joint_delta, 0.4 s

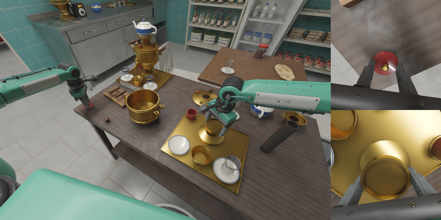R joints 100 31 -108 107 -86 74 -59, 539 -96 796, 0 1 -100, 73 68 1, 83. L joints 82 76 -93 83 89 -79 131, 554 609 748, 0 0 -100, -83 -55 0, 40. Torso joints 486. Base. Head 15 46. Camera 132 23 1278, 67 18 -72, 26 -96 0

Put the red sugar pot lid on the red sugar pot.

R499497499497504505498487 L500500500499501499499460 B500500500
